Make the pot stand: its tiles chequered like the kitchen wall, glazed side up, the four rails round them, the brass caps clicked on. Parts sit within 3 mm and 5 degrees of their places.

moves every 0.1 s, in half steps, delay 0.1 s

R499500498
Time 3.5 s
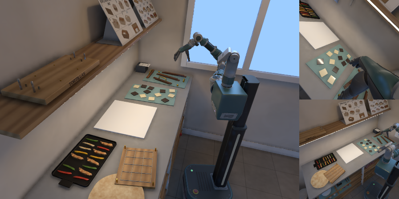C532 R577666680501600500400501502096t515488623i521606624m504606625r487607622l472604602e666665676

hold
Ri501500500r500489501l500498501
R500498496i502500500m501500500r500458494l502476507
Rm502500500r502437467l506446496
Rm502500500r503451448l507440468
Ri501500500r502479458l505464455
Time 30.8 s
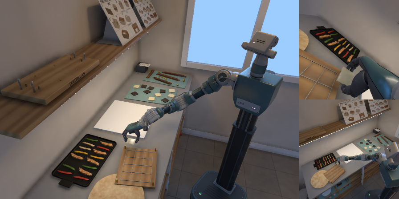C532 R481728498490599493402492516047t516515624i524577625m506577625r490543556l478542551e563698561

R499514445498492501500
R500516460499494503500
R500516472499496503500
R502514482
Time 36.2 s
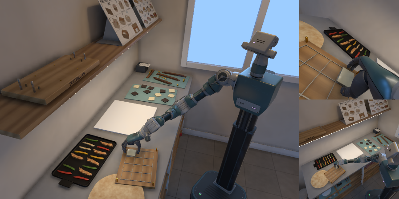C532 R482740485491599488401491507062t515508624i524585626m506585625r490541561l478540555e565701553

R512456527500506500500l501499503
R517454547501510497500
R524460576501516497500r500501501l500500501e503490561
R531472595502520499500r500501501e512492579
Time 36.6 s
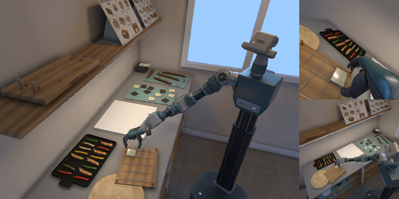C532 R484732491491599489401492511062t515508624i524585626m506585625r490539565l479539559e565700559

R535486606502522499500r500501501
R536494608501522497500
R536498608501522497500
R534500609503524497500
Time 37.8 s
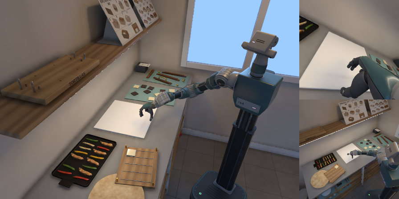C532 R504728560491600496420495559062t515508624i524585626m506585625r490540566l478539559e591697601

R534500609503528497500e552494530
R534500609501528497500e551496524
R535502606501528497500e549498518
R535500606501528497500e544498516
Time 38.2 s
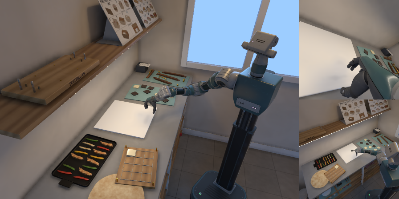C532 R511728584492600498434496575062t515508624i524585626m506585625r490540566l478539559e603697608

R533500607501528497500e540496515
R533500607501528497500
R535500606501526497500
R535500606501526497500
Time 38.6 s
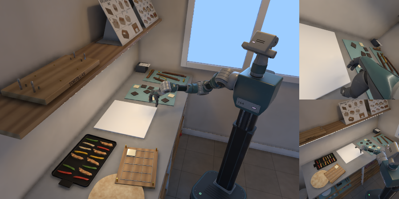C532 R517728604494600500448497585062t515508624i524585626m506585625r490540566l478539559e612696611

R535500606500526496500e521488511
R533500605500526496500e516484513
R533500605501526497500e511486513
R533500607501526497500e508490510
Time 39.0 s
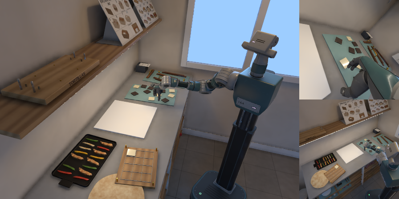C532 R525728630497600500467499595062t515508624i524585626m506585625r490540566l478539559e618694613

R533498607501524497500e502488510
R533498605501524497500e498484511
R533500605502524499500e492482514
R533504601500522500500e488482513
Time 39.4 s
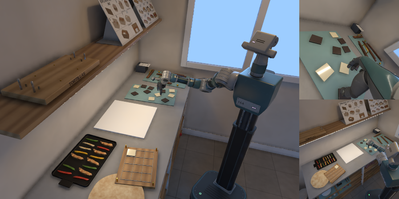C532 R532728654499600500485500599062t515508624i524585626m506585625r490540566l478539559e619692616

R530510591499520498500e483482511
R526514580501516497500
R520520565502514499500
R516524549502510499500
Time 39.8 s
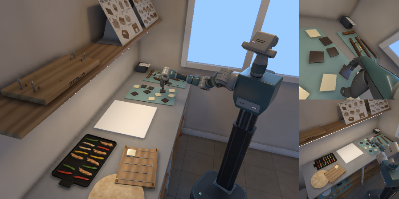C532 R538730675500600499500501600062t515508624i524585626m506585625r490540566l478539559e617688618

R513524534502508499500
R508522522502506499500
R504518511
R501514504
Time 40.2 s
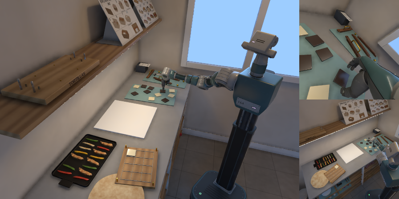C532 R541735684500600499507501600062t515508624i524585626m506585625r490540566l478539559e614687618

R502510499
hold
R500502496
hold
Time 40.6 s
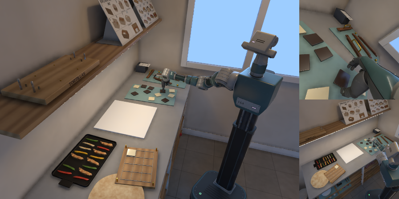C532 R541738685500600500507500600062t515508624i524585626m506585625r490540566l478539559e614688618

R500500496
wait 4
R500498496
R500498494
hold
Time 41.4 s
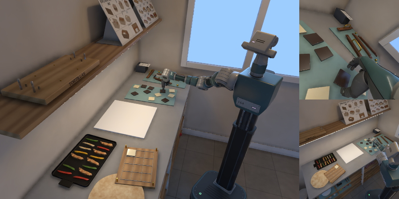C532 R541738684500600500507500600062t515508624i524585626m506585625r490540566l478539559e614688617

hold
R498506494
R495516493
R494520496
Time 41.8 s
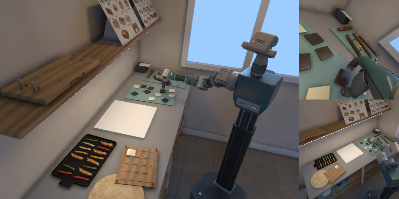C532 R541738684500600500507500600062t515508624i524585626m506585625r490540566l478539559e614688617

R497520497
R500514496
R500508496
hold
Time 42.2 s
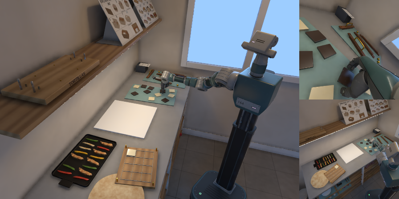C532 R540743684500600500507500600062t515508624i524585626m506585625r490540566l478539559e612690616

R501504497
hold
Ri500501500
Rm501501501
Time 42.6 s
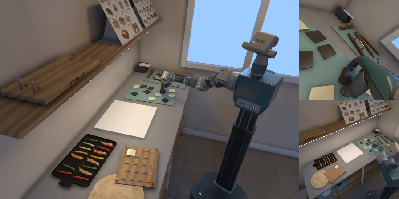C532 R540743684500600501507499600062t515508624i524585625m506585625r490540566l478539559e612690616

hold
hold
R503502497t500505500i500496500m500496500
R503498497i500495500m500495500
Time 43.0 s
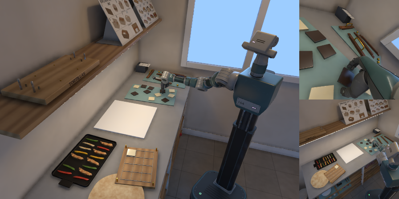C532 R540743684500600501507499600063t515508624i524586625m507585625r490540566l478539559e612690616

Rt500505500i500495500
Rt500504500i500495500m500495500
Rt500504500i500495500m500495500
Rt500504500i500495500m500495500
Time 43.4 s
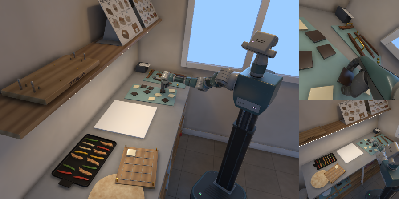C532 R540743684500600500507500600052t515513624i524580625m507580625r490540566l478539559e612690616

Rt500499500i500495500m500501500
Rt500503500i500499500m500499500
Rt501509499i500498499m500497499r500500498l501501499
R500498496t501515498i499495499m499494499r500500497l501500497
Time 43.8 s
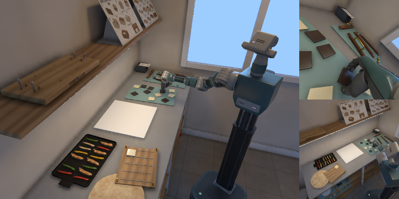C532 R540743684500600500507500600050t515513625i524577626m507579625r490540566l478539559e612690616

R499488492r500500497l501500497
R498472488500498500500t501513498i499493499m500492498r500500497
R494454479500494500500i500492499r500500497l501500498
R492444467500492500500r500500497l500500498
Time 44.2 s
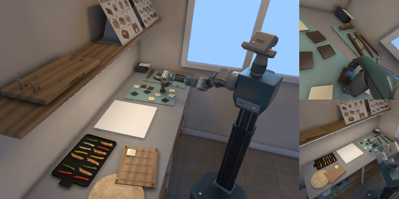C532 R540741683500600500506500600048t515515624i523578625m506578625r490540562l479539556e613689616

R485444442501488502500m500493499r500500497l500500498e515494507
R478452418501484502500t500514498r500501497l500501498e516500503
R473468403500482500500e511508494
R469482394500482500500e502514489
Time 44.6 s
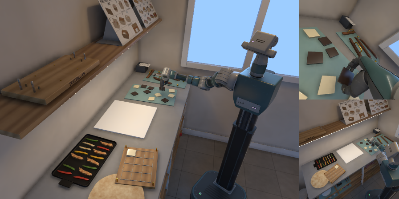C532 R537730672499600500498500600047t515515624i524577625m507577625r490540559l479539554e618689617

R468494392501480502500i499494499r500501498l500501498e500518487
R468498392501480502500e498516488
R470500392501480502500
R468498392501478502500r499502499l500501499
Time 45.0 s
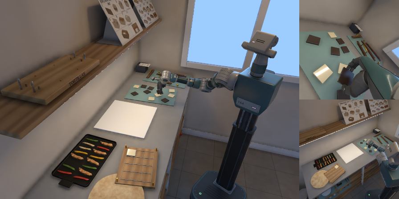C532 R531728652498600501485499599047t515515624i524577625m507578625r490541557l479541552e619692615

R468498392501478502500
R468498392500478500500e478508491
R471498393500476500500e475504495
R471498393499476503500e471506491
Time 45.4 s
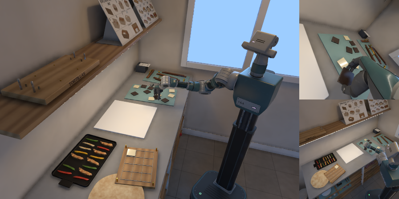C532 R525728629497600502470497595047t515515624i524577625m507578625r490543556l478542551e616695612

R471498393499476503500e466506489
R471498393501476502500e461506487
R471498393501476502500e457504486
R471498393499476503500e453504483
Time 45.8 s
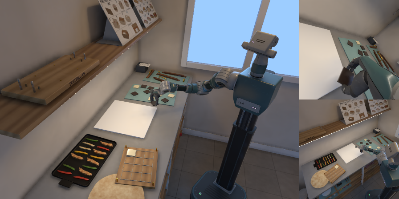C532 R518728604495600502452496588047t515515624i524577625m507578625r490543556l478542550e610696610

R469498394499476503500e451502482
R471498393499476503500e447500479
R471498393499476503500e446500475
R471498393499476503500t502514498e445500472
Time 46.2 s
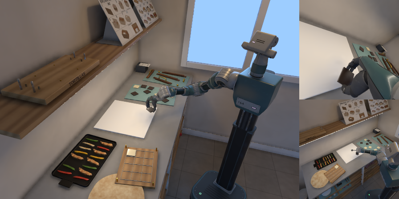C532 R511728581494600501437495578047t515515624i524577625m507578625r490543556l478542550e599697606

R472498395499476503500e444500470
R472498395499476503500e444500465
R472498395499476503500e444500459
R473498393499476503500e447502454
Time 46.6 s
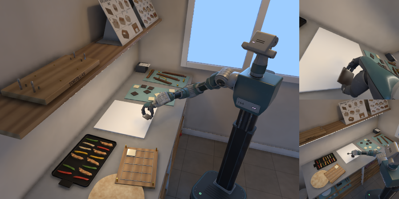C532 R505728559492600500425494566047t516515624i524577625m507577625r490543556l478542550e587697599

R474498395499476503500e450504450
R474496395499476503500e452504445
R474496395499476503500
R474498395497476503500
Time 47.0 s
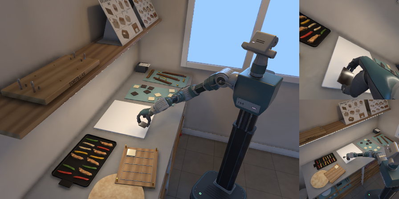C532 R499728536491600499414493551047t516515624i524577625m507577625r490543556l478542550e576697588

R474498396497478503500
R474496396499478503500
R472496395499478503500t500513498m499493498
R472498395499480503500
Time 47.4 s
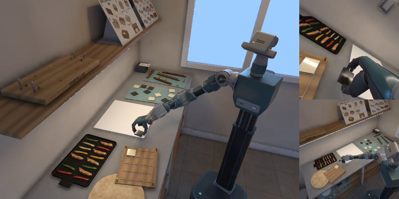C532 R492728514490599496407492537047t516515624i524577625m507577625r490543556l478542550e568699573

R474498395499480503500
R474498396496480501500e476490424
R478500406496482501500
R480504418499486503500
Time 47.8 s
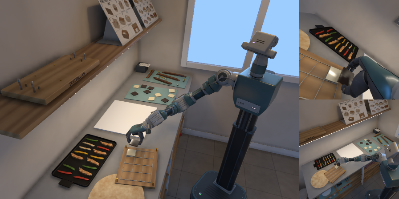C532 R486728491490599494403492522047t515515624i523577625m506577625r490543556l478542550e563699555

R483510432499488503500
R487514443499490503500
R491518459499492503500
R495518470498494501500
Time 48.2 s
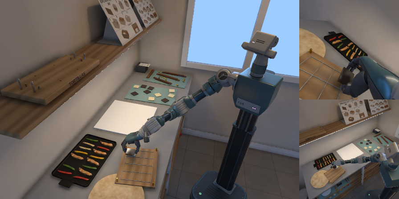C532 R481730475490599493401491513047t515515624i523577625m506577625r490543556l478542550e561697542

R497518482
R500514489
R503510497
R504506500
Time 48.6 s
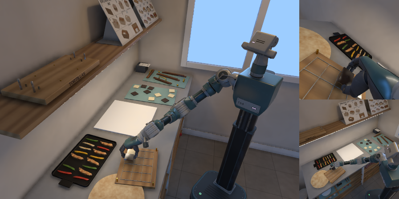C532 R480734470490599492401491510047t515515624i523577625m506577625r490543556l478542550e561697538

R503504501t499514499i500494500
hold
hold
hold
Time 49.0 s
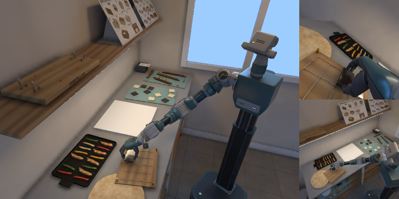C532 R480736470490599492401491510047t514515625i524577625m506577625r490543556l478542550e561697538

hold
hold
R505498502
R506498504
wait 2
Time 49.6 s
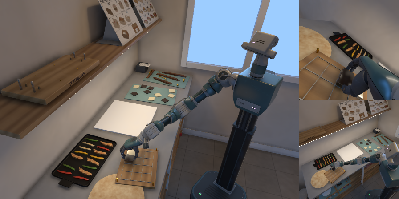C532 R480736471490599492401491510047t514515625i524577626m506577625r490543556l478542550e562697538

hold
Rt502514498i499494499m500493499
hold
hold
R501508502498502501500
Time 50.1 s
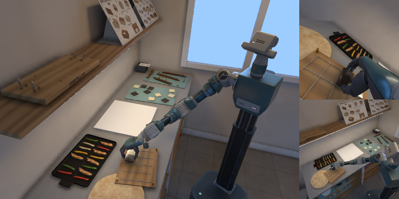C532 R480736471490599492401491510047t514515625i523577625m506577625r490543556l478542550e562697538

R501518502496504500500
R503518501
R503510501
R505504502
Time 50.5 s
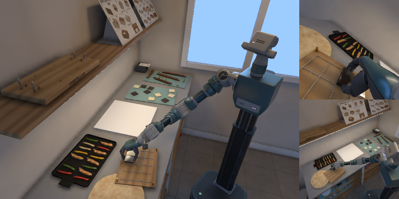C532 R480739471490599490401492512047t515515625i523577625m506577625r490543556l478542550e562698538

R508500505
R511498507
R509498507
hold
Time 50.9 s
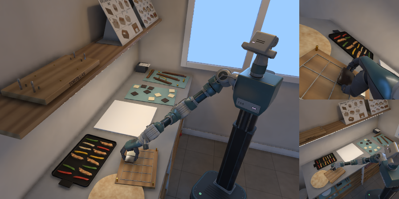C532 R481740472490599490401491512047t515515625i523577625m506577625r490543556l478542550e563699539

hold
R505500502
R506500504
hold
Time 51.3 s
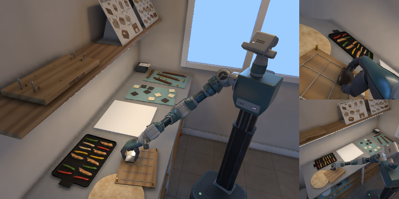C532 R481740472490599490401491512047t515515625i524578625m506578626r490543556l478542550e563699540

Rt499512498i499492499m500492498
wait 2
Rt500506499i500496500m500496499
Rt500500501i500501500m499500500
Rt500499500m500501500
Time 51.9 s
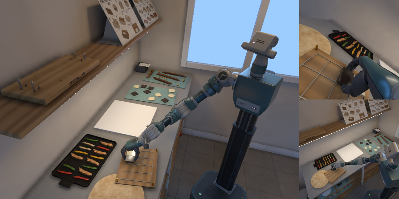C532 R481739472490599490401491512048t515515624i524578625m507578626r490543556l478542550e563699540

R503500501t500499500i500501500m500501500
Rt500498500i500502500m500502500
Rt500497500i500503500m500502500
Rt500494500i500505500m500506500r500499502l500499501
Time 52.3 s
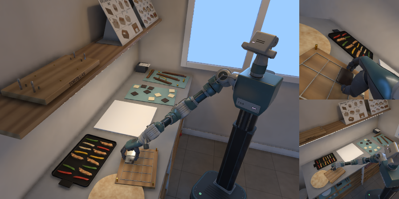C532 R481740473490599490401491512052t516514625i524580626m507580626r490543556l478542550e563699540

Rr500498506l501498505
Rr500499504l500498504
Rm499500500r500497504l501499506
Rr500498504
